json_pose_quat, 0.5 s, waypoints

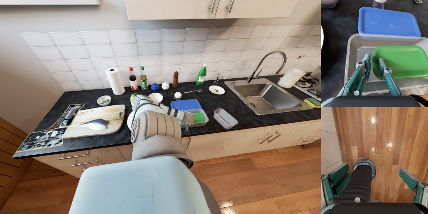R 552 -212 217, 0 0 -100, 0 -100 0, 120. L 259 539 47, 17 58 -80, 98 -5 17, 21. Camera 32 81 661, 10 70 -71, 99 -14 0
{"right": {"position": [0.552, -0.212, 0.217], "rotation": [0.000, 1.000, 0.000, 0.000], "gripper": 0.120}, "left": {"position": [0.259, 0.539, 0.047], "rotation": [0.154, -0.669, -0.671, -0.280], "gripper": 0.021}}

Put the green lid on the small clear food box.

{"right": {"position": [0.553, -0.212, 0.216]}, "left": {"position": [0.260, 0.539, 0.045], "rotation": [0.154, -0.669, -0.670, -0.281], "gripper": 0.000}}
